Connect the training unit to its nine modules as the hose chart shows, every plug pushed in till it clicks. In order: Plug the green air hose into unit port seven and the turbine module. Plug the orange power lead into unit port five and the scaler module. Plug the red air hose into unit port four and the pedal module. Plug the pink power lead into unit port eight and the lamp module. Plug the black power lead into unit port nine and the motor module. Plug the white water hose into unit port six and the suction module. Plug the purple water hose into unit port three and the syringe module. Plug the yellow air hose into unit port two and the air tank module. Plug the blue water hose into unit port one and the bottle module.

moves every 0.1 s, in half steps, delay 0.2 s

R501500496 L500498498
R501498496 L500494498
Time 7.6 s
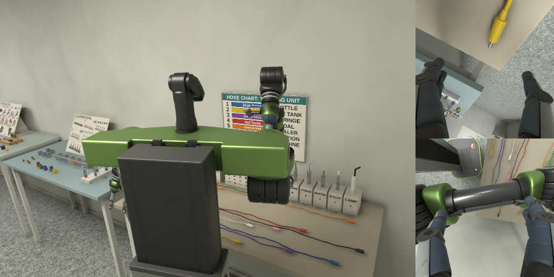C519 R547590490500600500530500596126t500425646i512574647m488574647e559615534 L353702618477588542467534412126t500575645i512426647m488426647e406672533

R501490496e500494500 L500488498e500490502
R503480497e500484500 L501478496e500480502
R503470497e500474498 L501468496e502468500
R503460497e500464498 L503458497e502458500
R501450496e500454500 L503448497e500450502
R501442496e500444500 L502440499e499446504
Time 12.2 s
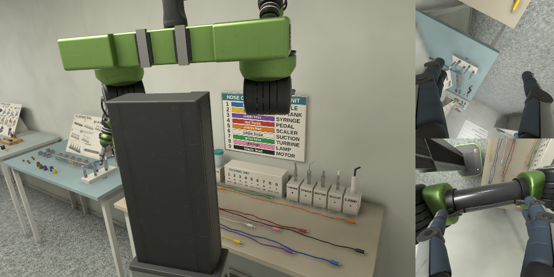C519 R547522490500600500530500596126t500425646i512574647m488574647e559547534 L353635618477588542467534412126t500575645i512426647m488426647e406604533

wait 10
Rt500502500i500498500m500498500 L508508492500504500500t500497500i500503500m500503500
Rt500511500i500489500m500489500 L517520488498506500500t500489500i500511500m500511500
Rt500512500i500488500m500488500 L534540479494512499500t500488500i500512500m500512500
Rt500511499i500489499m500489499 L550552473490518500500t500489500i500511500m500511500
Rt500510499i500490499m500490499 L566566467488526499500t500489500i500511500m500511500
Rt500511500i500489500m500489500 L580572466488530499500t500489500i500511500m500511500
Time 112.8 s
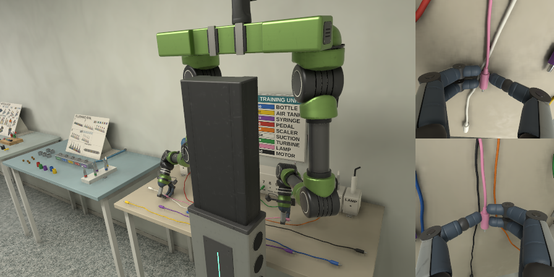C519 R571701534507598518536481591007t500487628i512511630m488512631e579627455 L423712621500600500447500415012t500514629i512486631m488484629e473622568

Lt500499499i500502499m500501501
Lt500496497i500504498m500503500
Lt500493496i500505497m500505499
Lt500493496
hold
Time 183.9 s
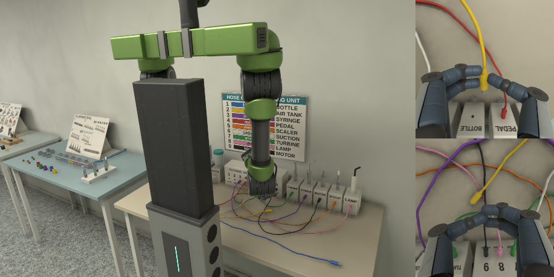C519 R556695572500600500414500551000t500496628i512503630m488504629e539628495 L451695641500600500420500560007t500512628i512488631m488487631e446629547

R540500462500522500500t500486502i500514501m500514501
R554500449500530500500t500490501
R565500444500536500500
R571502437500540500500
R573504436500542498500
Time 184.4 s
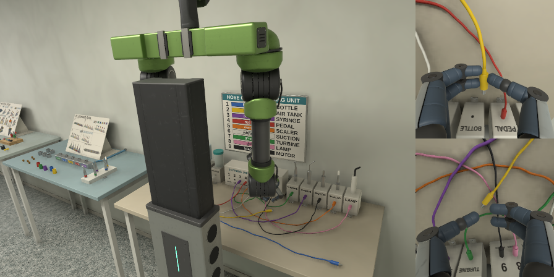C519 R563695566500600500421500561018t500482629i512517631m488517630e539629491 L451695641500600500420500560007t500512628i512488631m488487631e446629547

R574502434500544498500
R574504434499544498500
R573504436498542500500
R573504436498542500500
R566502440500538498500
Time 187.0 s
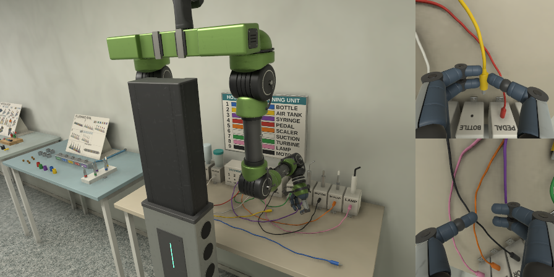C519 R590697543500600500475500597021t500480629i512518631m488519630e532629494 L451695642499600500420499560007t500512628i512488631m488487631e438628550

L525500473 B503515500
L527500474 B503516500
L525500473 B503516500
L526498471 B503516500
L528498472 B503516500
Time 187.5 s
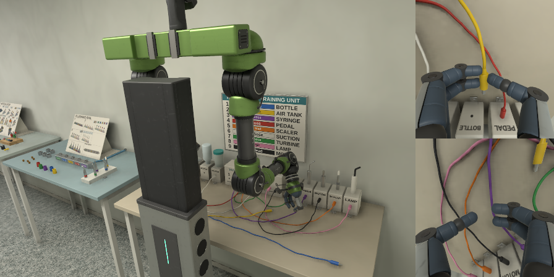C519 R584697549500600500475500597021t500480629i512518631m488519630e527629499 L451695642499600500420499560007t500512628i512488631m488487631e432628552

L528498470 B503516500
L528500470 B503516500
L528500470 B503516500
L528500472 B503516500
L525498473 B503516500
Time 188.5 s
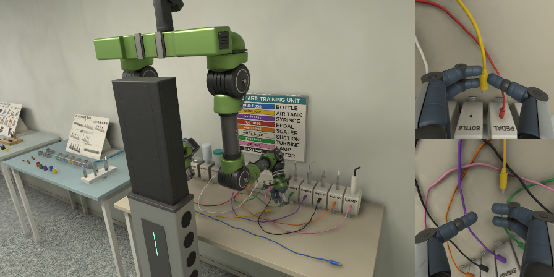C519 R571697561500600500475500597021t500480629i512518631m488519630e515629511 L451695642499600500420499560007t500512628i512488631m488487631e415628561

L517498481 B502509500
L514498483 B502509500
L512498484 B502508500
L509498488 B501506500
L509498490 B501505500
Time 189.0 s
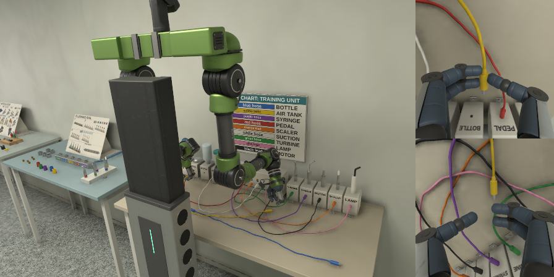C519 R567697565500600500475500597021t500480629i512518631m488519630e510629515 L451695642499600500420500560007t500512628i512488631m488487631e409628566

L506498491
B500502500
L503500497
hold
hold
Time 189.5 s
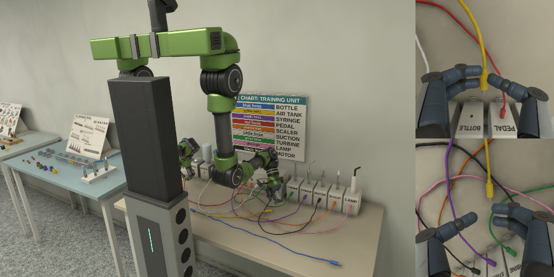C519 R566697566500600500475500597021t500480629i512518631m488519630e509629516 L451695642499600500420500560007t500512628i512488631m488487631e408628567

hold
R493512502
R486526505
R478542507
R475550508
R480550507
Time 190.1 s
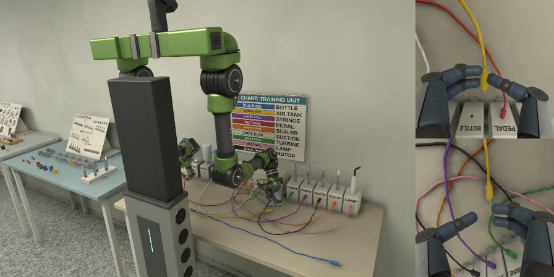C519 R565700567500600500475500597021t500480629i512518631m488519630e509629517 L451695641499600500420500560007t500512628i512488631m488487631e408628568

R486544505
R487534501
R483522496
R475512492
R470508488
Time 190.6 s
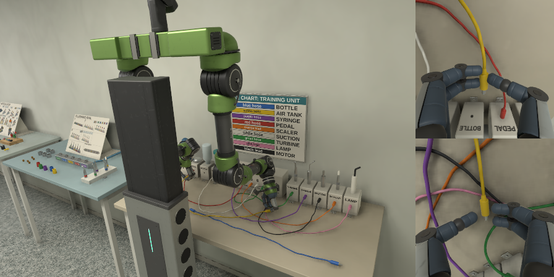C519 R561709568500600499475500597021t500480629i512518631m488519630e510629518 L451695641499600500420500560007t500512628i512488631m488487631e408628568

R467504490
R471502491
R490500498
R510502500
R517504504
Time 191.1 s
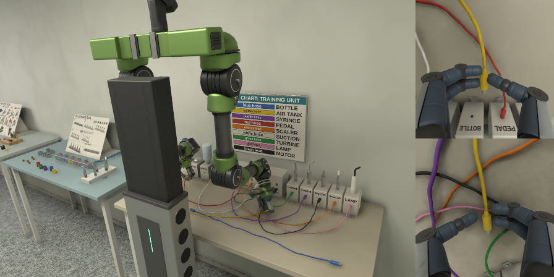C519 R555711566500600500475500597021t500480629i512518631m488519630e507629514 L451695641499600500420500560007t500512628i512488631m488487631e408628568

R516506504
R510504502
R504504499500500498500i500501501
hold
Ri500502502
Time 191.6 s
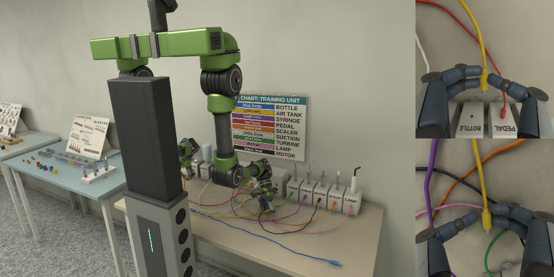C519 R558712567499600500475500597020t500481629i512517629m488519630e509629516 L451695641500600500420500560007t500512628i512488631m488487631e408628568

Rt500499501
R500502498i500503502
R500500500
R498498500i500503503
hold
R500500500
R500502500i500503502
R500504500
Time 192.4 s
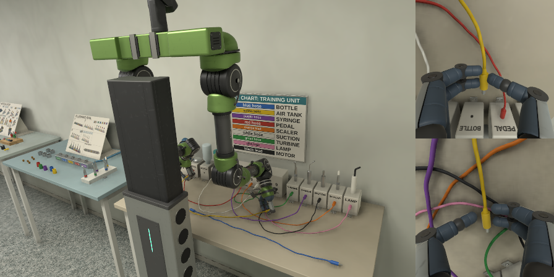C519 R558712567500600500475500597021t500480630i512518630m488519630e508629516 L451695641499600500420500560007t500512628i512488631m488487631e408628568

Ri500504502
hold
hold
Rt500505500i500496501m500495500
hold
Rt500505500i500496501
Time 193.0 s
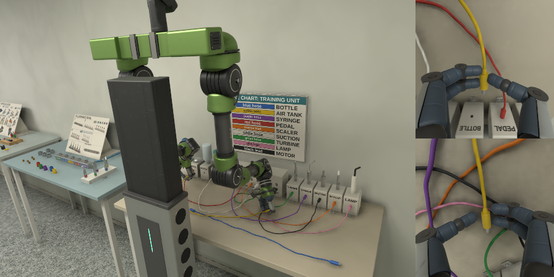C519 R558712567500600500475500597021t500480630i512518630m488519630e509629516 L451695641500600500420500560007t500512628i512488631m488487631e408628568

Rt500505500i500495500m500495500
Rt500505500m500495500
Rt500500499i500496501m500500501
Rt500499500i500496501m500501500
R499504496500500500500i500495500
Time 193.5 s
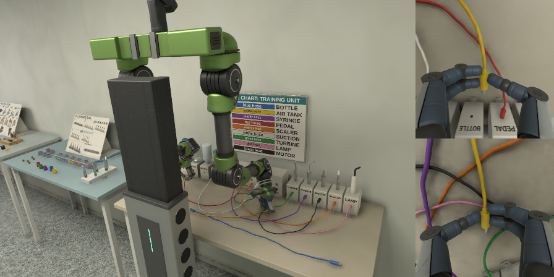C519 R558712568500600500475500597009t500487630i512513630m488513631e509629516 L451695642500600500420500560007t500512628i512488631m488487631e408628568

Rt500504499i500499500m500497499
Rt500506497i500498499m500495498
Rt500508495i500496498m500494497
Rt500507496m500494497
R499500496
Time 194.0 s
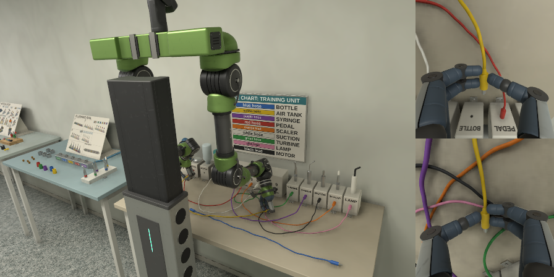C519 R558712568500600500475500597007t500487629i512511630m488513631e509629516 L451695642500600500420500560007t500512628i512488631m488487631e408628568

R499496496
R499492496
R499486498
R498478500
R498468501 L498498500
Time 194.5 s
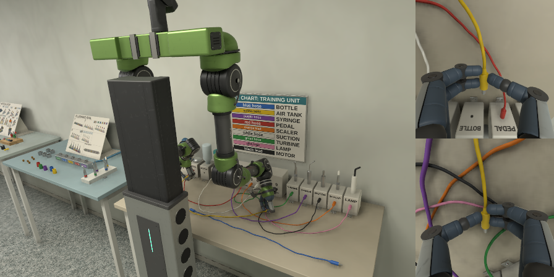C519 R558711567500600500475500597007t500488628i512511630m488513631e508629516 L451695641499600500420500560007t500512628i512488631m488487631e408628568

R491462512500494500500 L494498509
R482456531500486500500 L488498524
R471458553500476500500 L482498541
R460466571500468500500 L476498554500502500500
R453474581500464500500 L473498561
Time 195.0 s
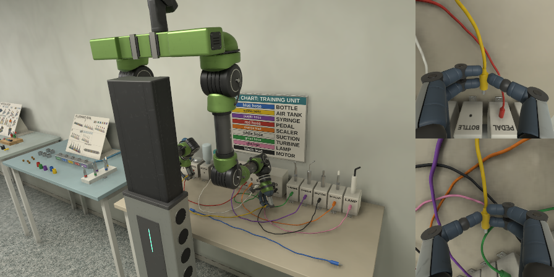C519 R556704571500600500470500595007t500488628i512511630m488513631e508629515 L450695644499600500420500560007t500512628i512488631m488487631e410628569

R448478584500462500500 L470498563
R442480585500462502500 L471498561
R438482586501462502500 L469498558502502500500
R434484585501462502500 L468498556
R432488582502462500500 L469500552
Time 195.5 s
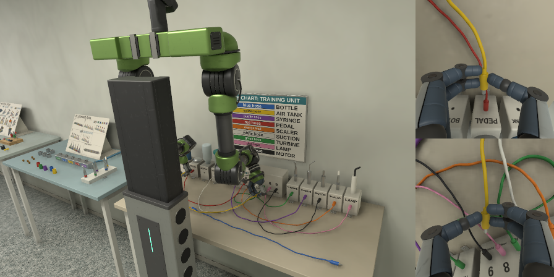C519 R547698587501600499447501585007t500488628i512511630m488513631e510628521 L445695656500600499420500560007t500512628i512488631m488487631e414628573

R429490579502464500500 L468500548
R426492576500466500500 L469502544
R421494571500468500500 L470502538500502500500
R417496568500470500500 L470504532
R420502565501472502500 L472506530
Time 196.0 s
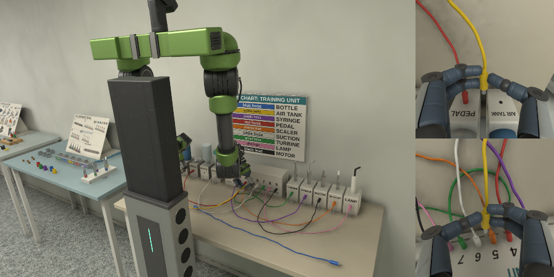C519 R532696606500600500426501567007t500488628i512511630m488513631e510627533 L438695668500600500421500561007t500512628i512488631m488487631e417629579

R428508565501476502500 L479510528
R450514560501482502500 L492516531
R481520553 L507522537
R506522543502494500500 L518522535
R517520533 L521518532
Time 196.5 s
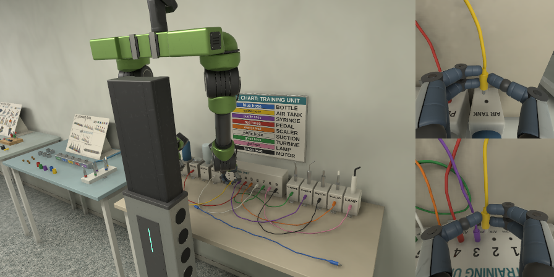C519 R515697621500600500414501550007t500488628i512511630m488513631e506624546 L433697676500600499421500562007t500512628i512488631m488487631e419628584

R516514520 L516512518
R508506508
R502500500 L502500500502500499500
hold
hold
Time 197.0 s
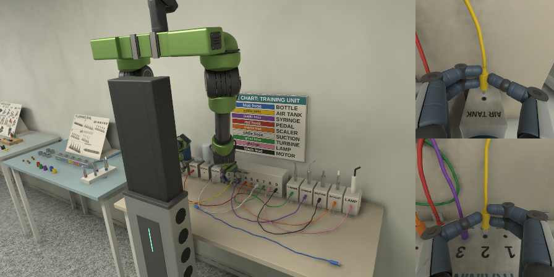C519 R517701629500600500412500548007t500488628i512511630m488513631e506621554 L436701682500600499421500562007t500512628i512488631m488487631e422627591

hold
hold
R507500504t500509495i500494497m500492496 L505496505500500502500t500491495i500507496m500508496
R510498509t500510494i500493496m500491495 L509496513i500508496m500509496
R513498514 L511496515t500491494
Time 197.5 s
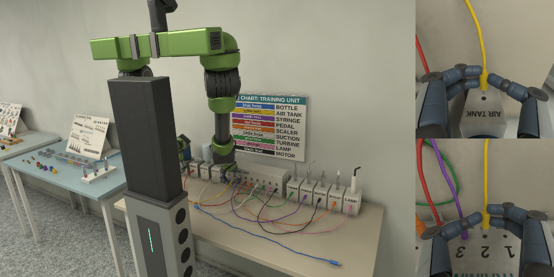C519 R517701628500600500412500548007t500488628i512511630m488513631e506621554 L436701682500600500421500562007t500512628i512488631m488487631e422627591

R511498515 L511498513
R511498513 L511496515t500491494
R511496513 L511494513t500491495m500509495
R513494515500500500500 L513494515
R515494522 L516494520
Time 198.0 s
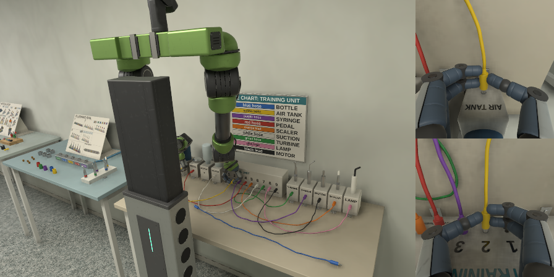C519 R519701631500600500412500548006t500489628i512511630m488513630e507619558 L438701686499600499421500562006t500511628i512488631m488487631e423627596

R518496527 L520494528
R521496530 L521494530
R520496530 L521494530
R516498520 L515496522
R509498513 L509494513
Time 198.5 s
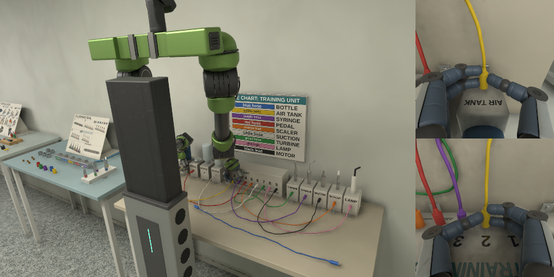C519 R521701634500600499412500548005t500490628i512512630m488513630e508617562 L439701688499600499421500562006t500511628i512488631m488487631e425625600

R503498505 L503496503
R499500498 L499498496500500500500
R498500493 L498498493
R498500493 L498496493
R498500493
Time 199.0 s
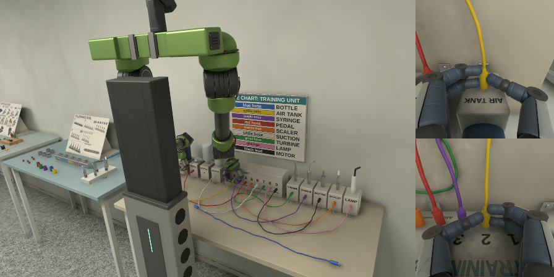C519 R521701634500600500412500548005t500490628i512511630m488513630e508618560 L439701688499600499421500562006t500511628i512488631m488487631e424626598

hold
hold
R499500496t500507496i500494497m500492496 L501498496t500493496i500507496m500508496
R499498496t500500499i500499499m500498498 L501496496t500499499i500502498m500503498
R494488490t500493501i500505500m500504499 L497486489t500507501i500495499m500497499
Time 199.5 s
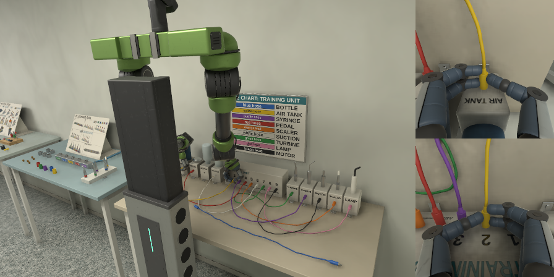C519 R521701633500600500412500548005t500490628i512511630m488513630e507618559 L439701688499600499421500562006t500511628i512488631m488487631e424626597

R491478479t500491502i500507501m500506500 L489476479499500498500t500509502i500493500m500494500
R496470458500506500500t500491502i500507501m500506501 L488468464499496498500t500509502m500494500
R509470436500512500500t500495501 L491468453499490498500t500504501
R534480414500522500500m500501500 L500478440499484498500m500499500
R552490397500528500500 L508490434499478498500
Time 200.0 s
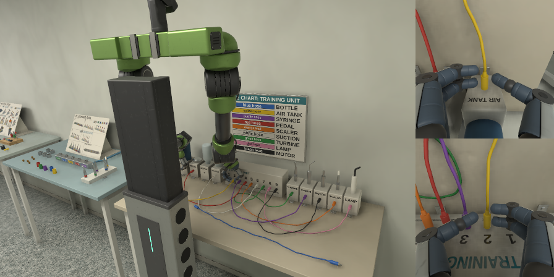C519 R519697629500600500413500550020t500481629i512518630m488518630e507620555 L438697684501600499421501561021t500520630i512482631m488482631e423627594

R565496388500532500500 L513496431499474498500
R567498387500532500500t500501500 L513498431499474498500
R567500385498532500500 L513498431499474498500
R565500384498534500500 L513500429499474498500
R565500384498534500500 L511500429499474498500
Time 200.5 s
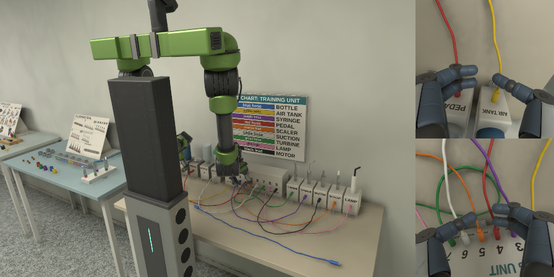C519 R533695604500600500428500569021t500480629i512519630m488519630e510627531 L440695668503600498410503544022t500520630i512481631m488481631e419628582

R565500386500534500500 L511500429499474498500
R565500386500532498500 L513500431499474498500
R565502386499532498500 L513502429499474498500
R565502384499532498500 L515502432499474498500
R565502384498534500500 L515502432499474498500
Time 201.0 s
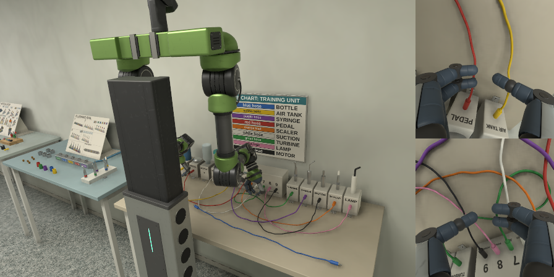C519 R546696581499600500446499584021t500480629i512519630m488519630e509629516 L442695654505600499404505527022t500520630i512481631m488481631e416629576

R565502386499534498500 L515504432499474498500
R565504386499534498500 L517504432499474496500
R565506386499532498500 L519506432499474496500
R565506384498532500500 L521504433499472496500
R565506386499532498500 L521506433499474494500
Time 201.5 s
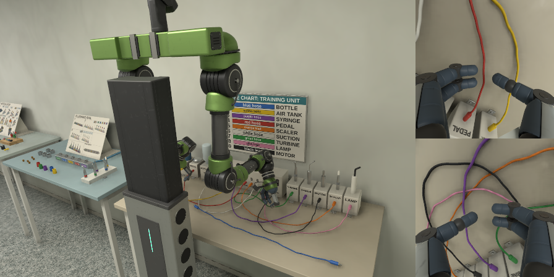C519 R561696556499600500469500595021t500480629i512519630m488519630e502628507 L446696639507600500400507507022t500520630i512481631m488481631e411628569

R565506386499534498500 L521506433500474492500
R565506386499534498500 L521508433501474488500
R567506385498534500500 L523508433501474486500
R567508385498532500500 L523508433501474486500
R567508385496532499500 L523508433501474488500
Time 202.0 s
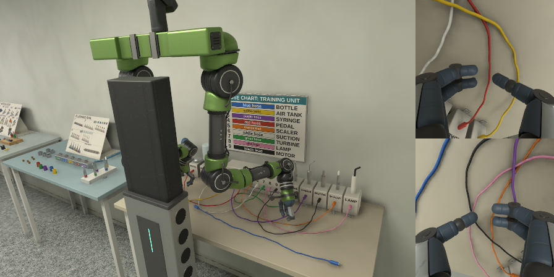C519 R577698528499600501497499600021t500480629i512519630m488519630e498628512 L452698623513599503402514485022t500520630i512481631m488481631e402626563

R567508387497532497500 L521508431500474492500
R569508387497532497500 L521508431499474494500
R567508385498532500500 L517508430499474496500
R567506385498534500500 L515508430500474498500
R567506387498534500500 L509508428498474500500
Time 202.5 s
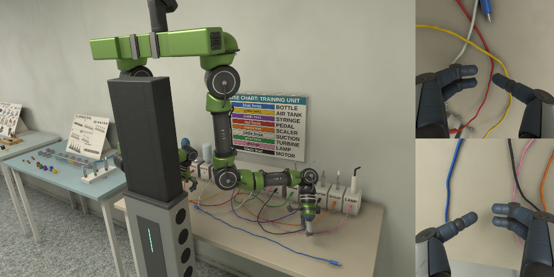C519 R590700505500600501519500598021t500480629i512519630m488519630e507629516 L456700609518598507407519467022t500520630i512481631m488481631e395625561

R566504389498532500500 L501506428498474501500
R566504393498530500500 L493504428495476503500
R560502397498528500500 L486504431495478505500
R554500406498528500500 L485504435494480507500
R547498417499524498500 L483502442494480507500
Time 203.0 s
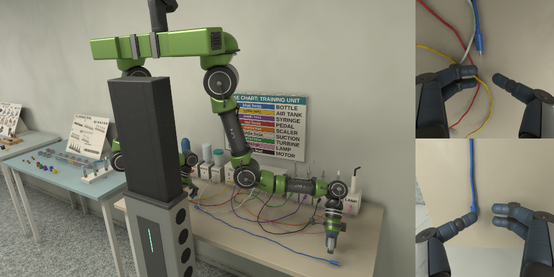C519 R604702480499600501543500590021t500480629i512519630m488519630e528627513 L457701593515598509415518450022t500520630i512481631m488481631e387623564

R537496435499520498500 L486500455495484505500
R526496453498514500500 L491500469495488503500
R514496475 L496500483
hold
R499498498
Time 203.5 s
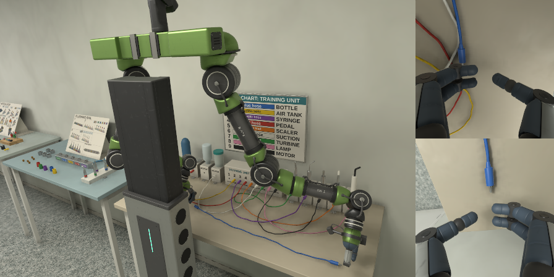C519 R614702464500600500557500582021t500480629i512519630m488519630e546620504 L455701582509599508422512439022t500520630i512481631m488481631e382622569

hold
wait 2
B500501500
B504508500
R498498501 B509520500
B511527499
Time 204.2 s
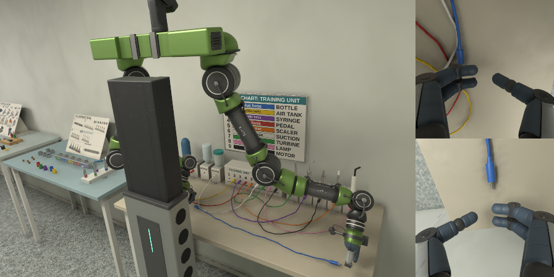C519 R614702464499600500557500582021t500480629i512519630m488519630e546620504 L455701582509599507422512438022t500520630i512481631m488481631e382622569

B509523499
hold
hold
hold
hold
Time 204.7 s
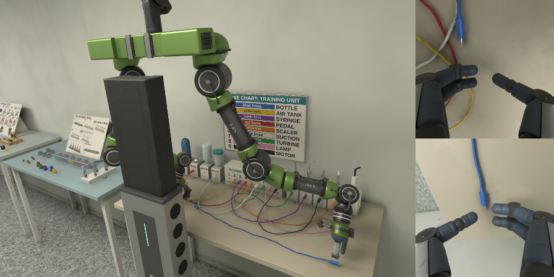C519 R606700475500600499557501582021t500480629i512519630m488519630e540620513 L447702593510599506422512438022t500520630i512481631m488481631e376622578

hold
hold
hold
hold
hold
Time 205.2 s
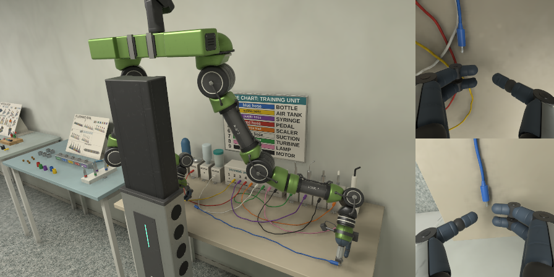C519 R608702472500600500557500582021t500480629i512519630m488519630e540620513 L449701590509599507422512439022t500520630i512481631m488481631e376622577

hold
hold
hold
R496500501 L500500500
R488504507500498500500 L506504499
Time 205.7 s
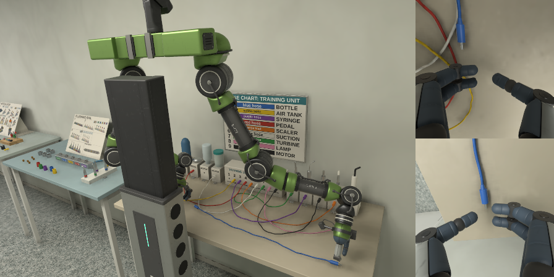C519 R608702473499600500557500582021t500480629i512519630m488519630e540620513 L449701591509599507422512439022t500520630i512481631m488481631e377622578

R480514514500496500500 L520506495
R473528516500492498500 L538510489498498501500
R471538518500492498500 L551514486
R478538513 L560518484497498503500
R488534507500496500500 L564520483497498505500
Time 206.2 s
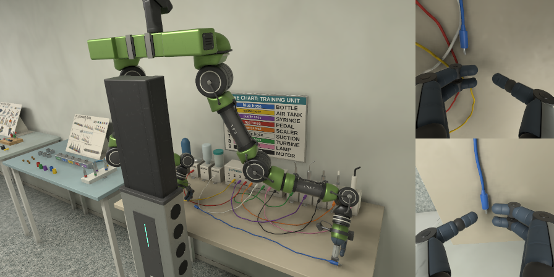C519 R606704474500600500555500583021t500480629i512519630m488519630e538621514 L452702590509599507422512438022t500520630i512481631m488481631e380623580

R493526502 L560522484494498507500
R498516501 L551524486492498508500
R498508501 L530524489492498508500
L509524490492498506500
L492518490495500505500
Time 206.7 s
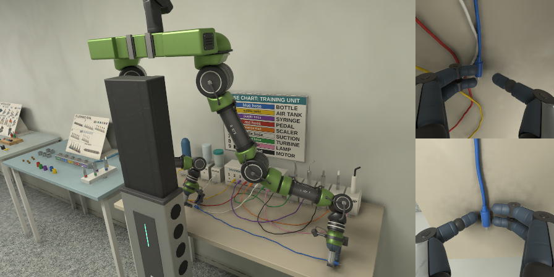C519 R603712476500600500553500585021t500480629i512519630m488519630e536622515 L466707586504600504423506437022t500520630i512481631m488481631e394627584

Rt500499500 L486514488497500503500
R496500499 L490510491498500501500
L493510496
Rt500499501 L494508499
hold
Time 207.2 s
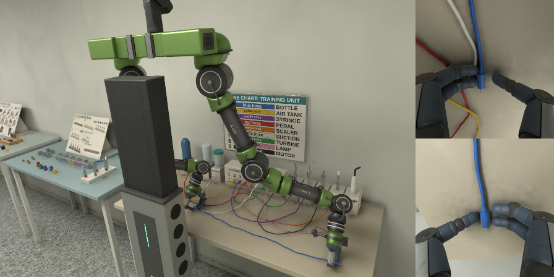C519 R603712476500600500553500585021t500481629i512519630m488519630e537622514 L466711584500600500423500436022t500520630i512481630m488481631e398628585

hold
hold
L496502499i500501502
L496498501500500500500
Rt500498501
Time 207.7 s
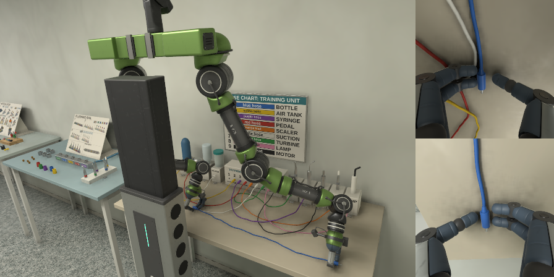C519 R603712476500600500553500585021t500481629i512519630m488519630e537622514 L466712584501600500423501436022t500520630i512481629m488481631e398628585

Rt500498502 L496500501i500501502
L496502501i500500502
L496504501
hold
hold
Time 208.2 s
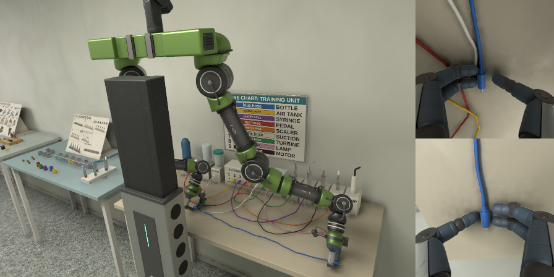C519 R603712476500600500553500585021t500481629i512519630m488519630e537622514 L466711584501600500423501436021t500520630i512482631m488481631e398628584

Rt500503501i500496500m500496500 Lt500495500i500505501m500504500
Rt500505500i500495500m500495500 Li500505500m500505500
Rt500505500i500495500 Lt500495500i500501500m500505500
Rt500505500i500495500m500495500 Lt500495500i500499500m500505500
Rt500505500i500495500m500495500 Lt500495500m500505500
Rt500499500i500495500m500501500 Lt500495500m500505500
